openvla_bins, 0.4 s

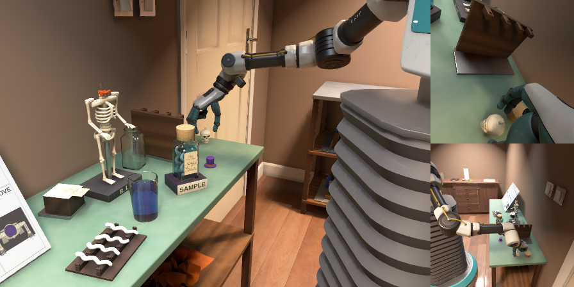R -33 -50 1232, -2 94 34, -95 9 -29, 51, tips 15 14 125, 24 80 125, 6 80 125, -10 40 66, -21 39 60. Base. Camera 427, 2 -94 -34

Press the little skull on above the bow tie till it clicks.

128 133 129 128 128 128 134 128 128 128 128 128 128 128 128 128 128 128 128 128 128 128 128 128 128
